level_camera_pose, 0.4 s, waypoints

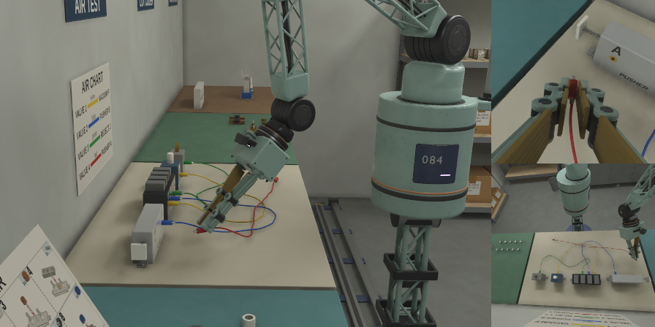R -79 528 1340, -60 74 -31, -45 2 89, 11. Base. Camera 1484, 0 27 96, 100 -2 0
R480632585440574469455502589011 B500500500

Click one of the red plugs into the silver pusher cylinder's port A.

R467639589433574493490500600000
